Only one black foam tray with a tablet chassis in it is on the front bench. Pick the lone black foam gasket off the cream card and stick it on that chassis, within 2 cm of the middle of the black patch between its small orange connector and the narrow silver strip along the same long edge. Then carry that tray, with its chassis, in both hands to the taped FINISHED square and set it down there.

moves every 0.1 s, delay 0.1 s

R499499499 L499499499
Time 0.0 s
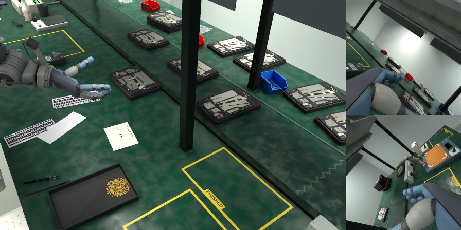C538 R449603424584495553550543425080t513490603i518589604m503590605r489590602e343538405 L330652543599498487487501401081t513510603i518411604m503411605r489410602e259579520

Lm500501500
Li498500500m500516499r500509501
Li496500500m500537488r500536496
Li496500500m501547468r502554473
Li497500500m502537463r502545457
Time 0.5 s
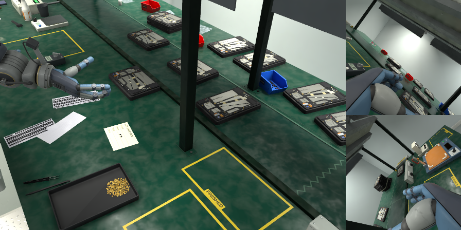C538 R449603424584495553550543425080t513490603i518589604m503590605r489590602e343538405 L330652543599498487487501401069t513510603i514411604m504446594r489445597e259578520

Lm502517472r502522461
hold
Lm500502494r500501493
Lt500499500i500501500m500500496r500499496
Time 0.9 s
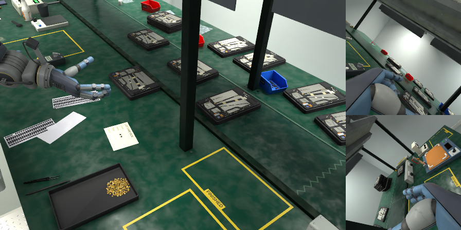C538 R449603424584495553550543425080t513490603i518589604m503590605r489590602e343538405 L330652543599498487487501401061t513510603i513411604m505463566r491467559e259578520

L506499500501501501500t500492501i499509500r500499497
L517499501503502504500t500488496i500513494
L528499502505504507500t500485490i500515488
L537498502507505509500t500487487i500511488
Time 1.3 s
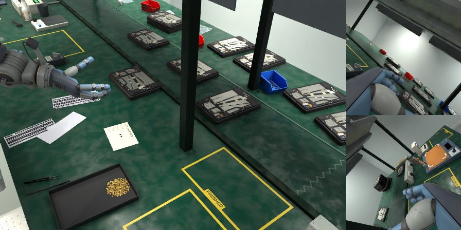C538 R449603424584495553550543425080t513490603i518589604m503590605r489590602e343538405 L335652543599503485485503401045t513501603i513423602m505463563r491466556e261578521

L544498501509506510500t500490490i500510492
L549498500510506512500t501489494i501510497
L552497498510507513500t501490498i501510499
L552497496510507513500t501488499i501510500
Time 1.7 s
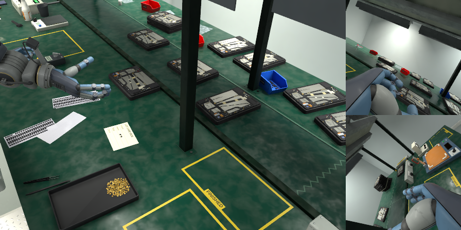C538 R449603424584495553550543425080t513490603i518589604m503590605r489590602e343538405 L354652544595521478475513404024t514486591i513437591m505463563r491466556e275573524

L551498494510507513500t500496499i501504499m500500499r500500499
L549498492510507513500t500500499i501504500m500500499
L548497490511507513500t500498500i500503499
L547497488511507514500t500495498i501511496m500500498r500500498
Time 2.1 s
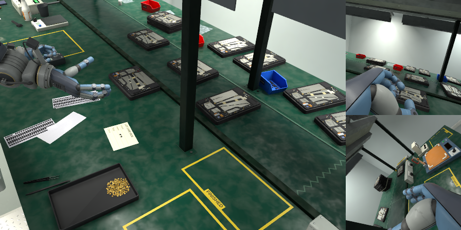C538 R449603424584495553550543425080t513490603i518589604m503590605r489590602e343538405 L376652541586542472461521410014t514480590i515444591m505463562r491466555e293567523

L546497486510508514500t500499501i500501501m500500501r500500501
L544497484510508513500t500499500i500501501m500500501r500500501
L542498482511507513500t501492498i501504499m500500499r500500499
L541498479511507513500t501498501i500498501m500500501r501500500
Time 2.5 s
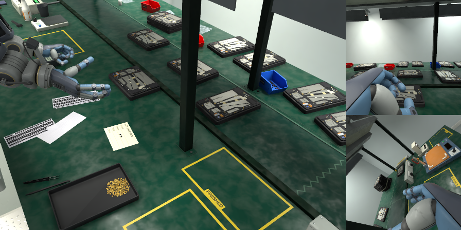C538 R449603424584495553550543425080t513490603i518589604m503590605r489590602e343538405 L395652535573562471447525419009t514477590i515448591m505463562r491466555e310560517

L540498477510507513500t500500501
L539498476510507513500m500500501r500500501
L537498473511507514500
L536498471511507514500t500501500
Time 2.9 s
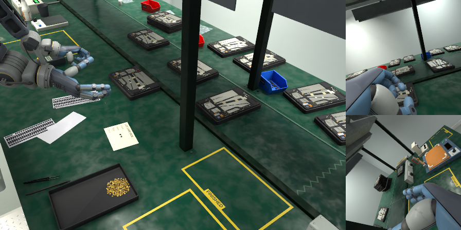C538 R449603424584495553550543425080t513490603i518589604m503590605r489590602e343538405 L414653523553581476432525431008t514475591i515446592m505463562r492466555e328555504

L534498469510507513500
L533499468510508513500
L532499465511508513500
L531499463511507513500
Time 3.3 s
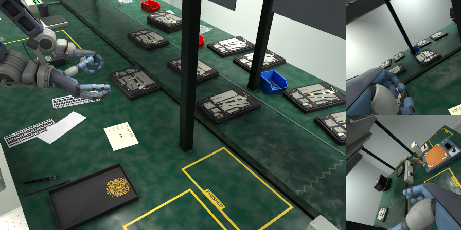C538 R449603424584495553550543425080t513490603i518589604m503590605r489590602e343538405 L428653510534593485420520443009t514476591i515446592m505463562r492466555e341553490

L528499462510507513500
L525499463509507512500
L521499465508506510500
L517499468507505509500
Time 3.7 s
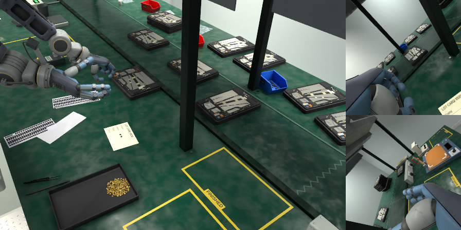C538 R449603424584495553550543425080t513490603i518589604m503590605r489590602e343538405 L437653497518598494413513452009t514476591i515446592m505463562r492466555e350553474

L514499473507504507500
L511499478506503506500
L507499484504503504500
L503499491
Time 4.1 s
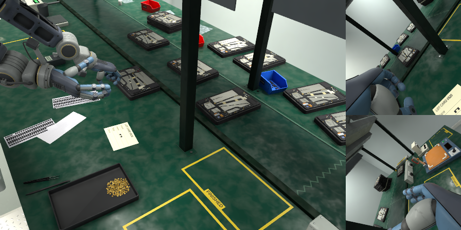C538 R449603423584495553550543425080t513490603i518589604m503590605r489590602e343538405 L443653486507600503409507459009t514476591i515446592m505463562r492466555e357556454

hold
hold
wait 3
L498498500
hold
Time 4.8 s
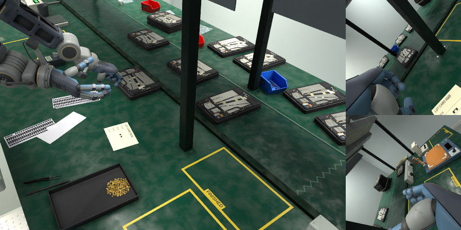C538 R449603423584495553550543425080t513490603i518589604m503590605r489590602e343538405 L443653485507600503409507459009t514476591i515446592m505463562r492466555e357556454

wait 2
R499500500
R499503500e501504500 L499503499e501505498
R499509499e500510500 L499509499e501511498
R499515499e500516500 L499514500e500516499
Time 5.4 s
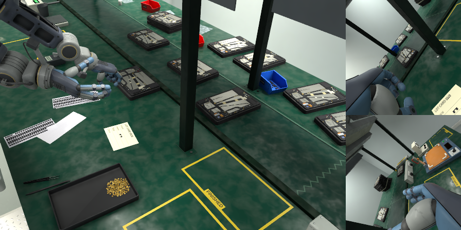C538 R449604424584495553550543425080t513490603i518589604m503590605r489590602e343540405 L443654485507600503409507459009t514476591i515446592m505463562r492466555e357558453

R499519500e501519500 L499518500e500520500
R499523500e504521499 L499523500e502522501
R499525499e506521499 L499525500e503523501
R499522500e503521500 L499522500e502522501
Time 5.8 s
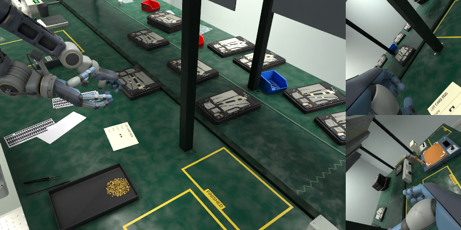C538 R449614424584495554550543425080t513490603i518589604m503590605r489590602e345548404 L443664486507600503409507459009t514476591i515446592m505463562r492466555e358567453

R499519499e500521500 L499519499e500521500
R499519500e499521500 L499519499e500521500
R499520500e500521500 L499520499e500522500
R499521499e501521500 L499521500e501522500
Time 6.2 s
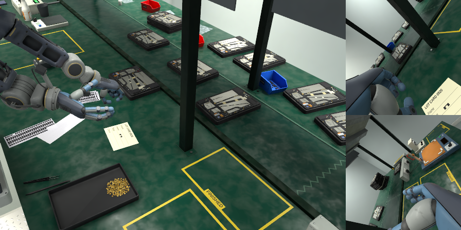C538 R449622424584495554550543425080t513490603i518589604m503590605r489590602e345555404 L443672486507600503409507459009t514476591i515446592m505463562r492466555e358574453

R498521500e501521500 L499521500e501522500
R499519500e499521500 L499519500e500521500
R499519499e499521500 L499519499e500521500
R499520499e500521500 L499519499e500521500
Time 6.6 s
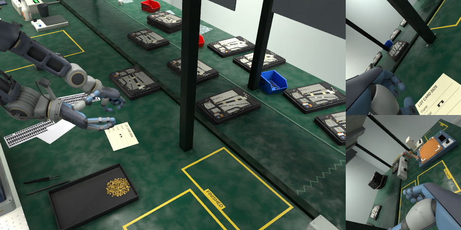C538 R449632424584495553550543425080t513490603i518589604m503590605r489590602e345566404 L443682486507600503409507459009t514476591i515446592m505463562r492466555e358586453

R499520500e500521500 L499520499e500521500
R499520500e501521500 L499520500e501522501
R499520500e501521500 L500520500e501521501
R499520499e500521500 L500519500e501521500
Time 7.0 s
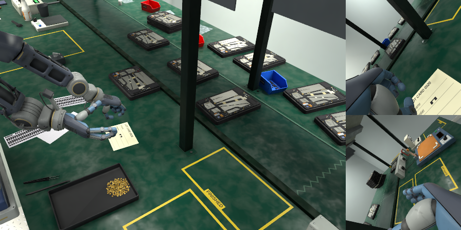C538 R449640424584495553550543425080t513490603i518589604m503590605r489590602e345573404 L443690485507600503409507459009t514476591i515446592m505463562r492466555e358592453

R499519499e500521500 L499520500e500521500
R499519500e499521500 L499519500e500521500
R499516500e496521500 L499516500e498520499
R499511499e493518501 L499511499e497516499
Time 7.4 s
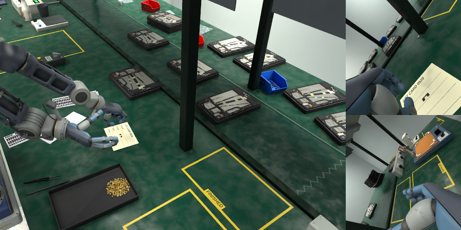C538 R449649424584495553550543425080t513490603i518589604m503590605r489590602e345582404 L443699486507600503409507459009t514476591i515446592m505463562r492466555e358601454

R499505500e496510501 L499505499e498509499
Le500503500
hold
hold
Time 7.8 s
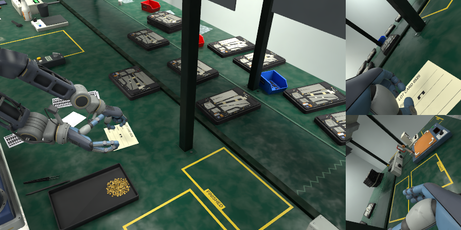C538 R449652424584495553550543425080t513490603i518589604m503590605r489590602e343587405 L443702485507600503409507459009t514476591i515446592m505463562r492466555e357606453

L500501500
L501508501
L503516502500500501500
L503521501
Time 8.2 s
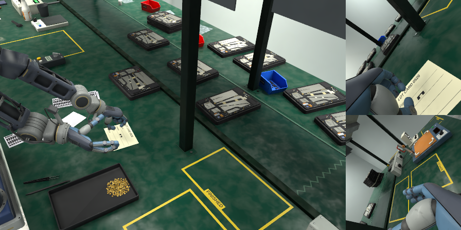C538 R449652424584495553550543425080t513490603i518589604m503590605r489590602e343587405 L443704486507600503409507459009t514476591i515446592m505463562r492466555e358606454

L503521501500499500500
L501517500
L500512500
L499506500
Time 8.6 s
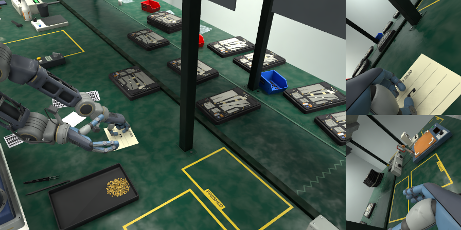C538 R449652424584495553550543425080t513490603i518589604m503590605r489590602e343587405 L445713486506600503409507458009t514476591i515446592m505463562r492466555e364611455

hold
Li499499500
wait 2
Lt500501502
Lt500496501i500505500
hold
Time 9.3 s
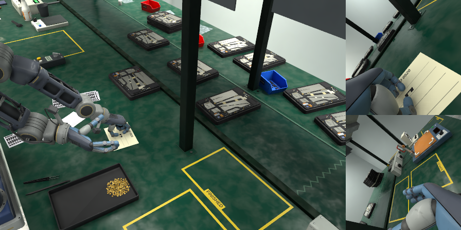C538 R449652424584495553550543425080t513490603i518589604m503590605r489590602e343587405 L445713486506600503409507458007t514474590i515446592m505463562r492466555e364611456

hold
Li500505500
hold
Lt500504501i500504501
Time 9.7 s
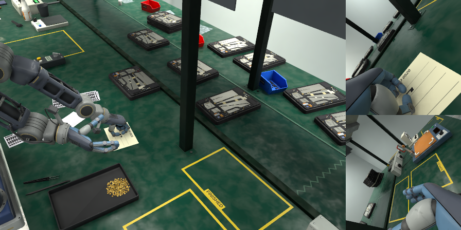C538 R449652424584495553550543425080t513490603i518589604m503590605r489590602e343587405 L445713486506600503409507458000t514470589i515452591m505463562r492466555e364611456

Lt500505501i500504501
Li500504500
Lt500500501i500500499
Lt500496500i500501499m500500498r500500498
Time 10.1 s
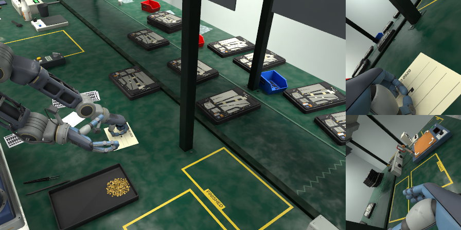C538 R449652424584495553550543425080t513490603i518589604m503590605r489590602e343587405 L445713486506600503409507458001t514473589i516456591m505463562r492466555e364611456

Lm500500497
L499500500t501497500r500500497
L499499500i500502499m500500497
L499498500i501503499m500500497r500500498
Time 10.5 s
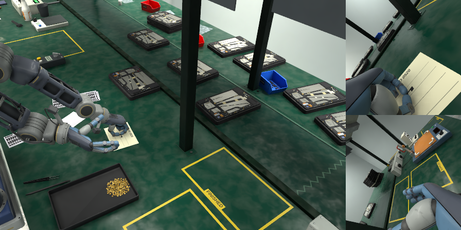C538 R449652424584495553550543425080t513490603i518589604m503590605r489590602e343587405 L445713486506600503409507458000t514471589i516455591m506463559r492466553e364611456

L499496499r500500498
L499493499t500497499m500500497r500500498
L499489499
L499486500
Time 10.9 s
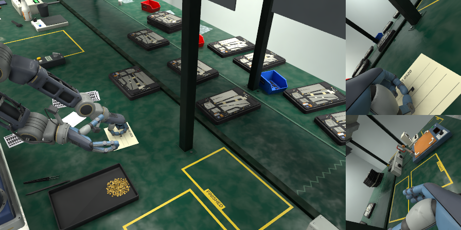C538 R449652424584495553550543425080t513490603i518589604m503590605r489590602e343587405 L445711486506600503409507458000t514471590i517456591m506463556r492466550e363611455

L500484500t501496499i500503499r500499499
L500485500
L499489500
L499494500
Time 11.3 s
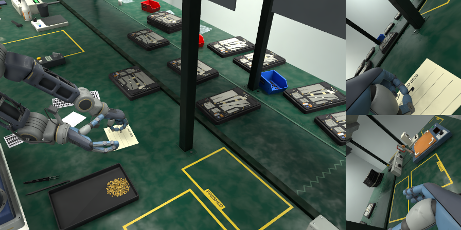C538 R449652424584495553550543425080t513490603i518589604m503590605r489590602e343587405 L445706486506600503409507458000t515470590i516456592m506463555r492465549e360608454

Li500504497r500500499
hold
hold
L498497509t500497499i501503499
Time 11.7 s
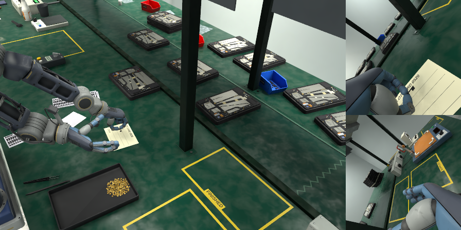C538 R449652424584495553550543425080t513490603i518589604m503590605r489590602e343587405 L445705486506600503409507458000t515471591i516456591m506463555r492465549e360608453

L496494520500499500500m500500501r500500501
L494490533500498500500r500500502
L492488543500498500500m500500502
L490488551500498500500
